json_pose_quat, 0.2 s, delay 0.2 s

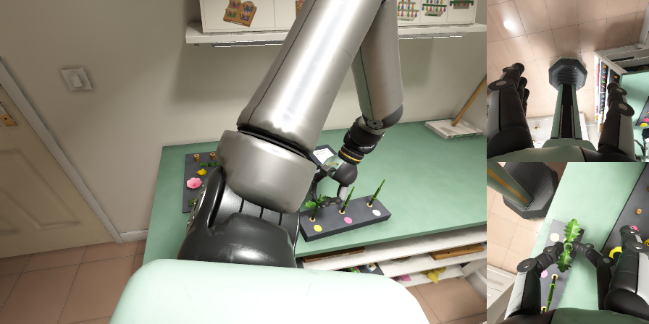R -139 -524 132, 33 22 -92, 67 -74 7, 11, tips 0 -15 145, 23 84 142, 0 14 147, -23 84 142. L 484 33 334, 0 0 -100, 0 -100 0, 126, tips 0 76 145, 23 -74 147, 0 -74 147, -23 -74 147. Base. Head -86 41. Camera 57 -87 644, 5 -76 -65, -100 -7 0
{"right": {"position": [-0.139, -0.524, 0.132], "rotation": [0.041, -0.911, -0.359, -0.197], "gripper": 0.011, "thumb": [0.000, -0.015, 0.145], "index": [0.023, 0.084, 0.142], "middle": [0.000, 0.014, 0.147], "ring": [-0.023, 0.084, 0.142]}, "left": {"position": [0.484, 0.033, 0.334], "rotation": [0.001, -1.000, 0.000, 0.001], "gripper": 0.126, "thumb": [0.000, 0.076, 0.145], "index": [0.023, -0.074, 0.147], "middle": [0.000, -0.074, 0.147], "ring": [-0.023, -0.074, 0.147]}, "base": [0.000, 0.000, 0.000], "head": [-1.498, 0.710]}

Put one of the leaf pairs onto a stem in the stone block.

{"right": {"position": [-0.139, -0.524, 0.122], "rotation": [0.041, -0.911, -0.359, -0.196], "gripper": 0.000, "thumb": [0.000, -0.009, 0.143], "middle": [0.000, 0.006, 0.145]}, "left": {"rotation": [0.001, -1.000, 0.000, 0.002]}, "base": [0.000, 0.000, 0.001]}
